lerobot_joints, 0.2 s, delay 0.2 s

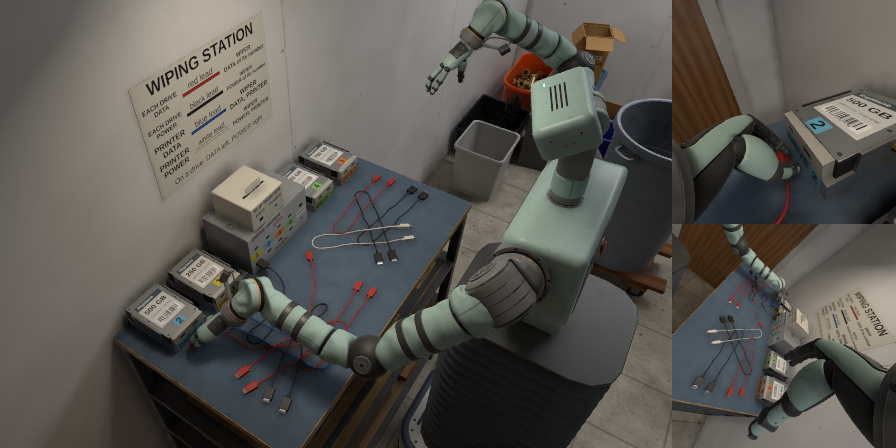R joints 62 92 -21 106 -91 97 121, 420 -308 364, 16 -8 -98, 42 91 0, 81, tips 13 -10 103, 18 89 104, 3 90 105. L joints 38 33 -3 65 15 -80 130, 637 491 23, 60 0 -80, 0 -100 0, 4, tips 13 -28 105, 13 -53 104, 6 -36 62. Torso joints 290. Base. Camera -33 908 1132, 39 -58 -71, -84 -55 0
{"right_j1.pos": 62.0, "right_j2.pos": 92.2, "right_j3.pos": -21.5, "right_j4.pos": 106.2, "right_j5.pos": -91.3, "right_j6.pos": 97.3, "right_j7.pos": 121.2, "right_grip.pos": 100, "right_thumb_x.pos": 12.7, "right_thumb_y.pos": -10.4, "right_thumb_z.pos": 103.3, "right_index_x.pos": 17.8, "right_index_y.pos": 89.0, "right_index_z.pos": 104.3, "right_middle_x.pos": 3.4, "right_middle_y.pos": 89.6, "right_middle_z.pos": 105.3, "left_j1.pos": 37.8, "left_j2.pos": 33.1, "left_j3.pos": -3.0, "left_j4.pos": 65.0, "left_j5.pos": 15.0, "left_j6.pos": -80.3, "left_j7.pos": 130.4, "left_grip.pos": 5, "left_thumb_x.pos": 13.2, "left_thumb_y.pos": -28.2, "left_thumb_z.pos": 104.7, "left_index_x.pos": 12.7, "left_index_y.pos": -52.7, "left_index_z.pos": 104.1, "left_middle_x.pos": 5.6, "left_middle_y.pos": -36.3, "left_middle_z.pos": 62.5, "t1.pos": 289.7, "forward.pos": 0.0, "left.pos": 0.0, "turn_left.pos": 0.0}

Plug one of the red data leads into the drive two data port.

{"right_j1.pos": 62.0, "right_j2.pos": 92.2, "right_j3.pos": -21.5, "right_j4.pos": 106.2, "right_j5.pos": -91.4, "right_j6.pos": 97.3, "right_j7.pos": 121.1, "right_grip.pos": 100, "right_thumb_x.pos": 12.6, "right_thumb_y.pos": -10.3, "right_thumb_z.pos": 103.3, "right_index_x.pos": 17.8, "right_index_y.pos": 89.0, "right_index_z.pos": 104.3, "right_middle_x.pos": 3.4, "right_middle_y.pos": 89.6, "right_middle_z.pos": 105.3, "left_j1.pos": 38.5, "left_j2.pos": 32.9, "left_j3.pos": -3.5, "left_j4.pos": 62.8, "left_j5.pos": 14.2, "left_j6.pos": -78.6, "left_j7.pos": 130.3, "left_grip.pos": 5, "left_thumb_x.pos": 12.8, "left_thumb_y.pos": -28.2, "left_thumb_z.pos": 104.7, "left_index_x.pos": 7.8, "left_index_y.pos": -51.5, "left_index_z.pos": 103.1, "left_middle_x.pos": 5.5, "left_middle_y.pos": -36.2, "left_middle_z.pos": 62.5, "t1.pos": 289.7, "forward.pos": 0.2, "left.pos": 0.2, "turn_left.pos": 0.0}
